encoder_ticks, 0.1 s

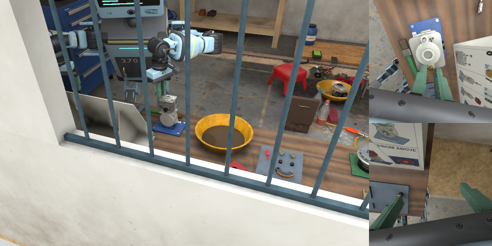R joints 140 54 -88 104 -76 103 -127, 495 -284 167, -1 -1 -100, 0 -100 1, 110. L joints 139 30 -88 83 102 -100 -81, 571 160 178, 1 0 -100, 69 -72 1, 15. Torso joints 306. Base. Camera 1686 266 846, -80 0 -60, 0 100 -1
3639,2657,1050,3235,1182,3221,598,110,3631,2385,1044,2995,3212,905,1123,15,306,0,0,2048

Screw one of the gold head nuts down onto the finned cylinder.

3642,2657,1051,3235,1184,3223,598,110,3649,2378,1020,2985,3225,917,1446,15,304,0,0,2048
